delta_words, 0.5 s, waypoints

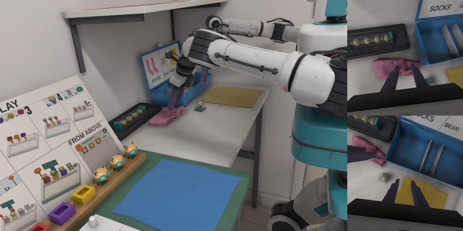R 108 356 1187, -20 98 5, 25 0 97, 41. L -30 405 1050, -30 90 33, 52 -14 84, 42. Base. Camera 459, -3 40 92, 100 8 0

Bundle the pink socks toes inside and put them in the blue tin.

R left 40 down 4 near 46 tipaway 1 ccw 1 tipleft 1 L left 19 up 37 near 84 tipaway 0
